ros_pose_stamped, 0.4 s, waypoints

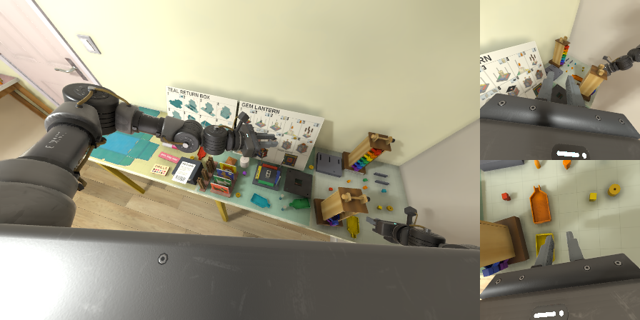R 295 -566 73, 51 -5 -86, -11 -99 0, 26. L 489 -95 350, 27 -92 -28, -96 -28 0, 25. Base. Camera 119 4 797, 53 3 -85, 5 -100 0
right_pose: {position: {x: 0.2949, y: -0.5658, z: 0.0732}, orientation: {x: 0.963, y: -0.055, z: 0.265, w: 0.013}}
right_gripper: {position: 0.0258}
left_pose: {position: {x: 0.4892, y: -0.0945, z: 0.3500}, orientation: {x: 0.640, y: -0.479, z: 0.480, w: 0.363}}
left_gripper: {position: 0.0246}
base: {forward: 0.0000, left: 0.0000, turn_left: 0.000}

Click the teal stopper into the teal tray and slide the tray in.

right_pose: {position: {x: 0.3956, y: -0.6730, z: 0.0610}, orientation: {x: 0.967, y: -0.091, z: 0.235, w: 0.021}}
left_pose: {position: {x: 0.4898, y: -0.0947, z: 0.3498}, orientation: {x: 0.640, y: -0.479, z: 0.479, w: 0.363}}
